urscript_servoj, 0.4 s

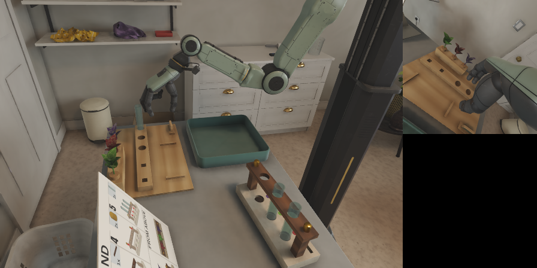R joints -6 17 100 11 -82 -16, 657 119 194, -1 0 -100, 91 41 -1, 64, tips 19 14 149, 31 97 150, 8 98 150, -13 48 80. Torso joints 767. Base. Camera 459 975 671, 4 -83 -56, -100 -7 3
servoj([-0.1044, 0.2981, 1.7426, 0.1936, -1.4295, -0.2783])
rq_move(113)
set_thumb([0.019, 0.014, 0.149])
set_index([0.031, 0.097, 0.150])
set_middle([0.008, 0.098, 0.150])
set_ring([-0.013, 0.048, 0.080])
set_torso([0.767])
set_base([0.000, 0.000, 0.0000])

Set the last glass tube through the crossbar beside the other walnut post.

servoj([0.0063, 0.4508, 1.4860, 0.2129, -1.3266, -0.3278])
rq_move(114)
set_thumb([0.019, 0.015, 0.149])
set_index([0.030, 0.097, 0.150])
set_ring([-0.013, 0.048, 0.079])
set_base([0.000, 0.000, -0.0002])
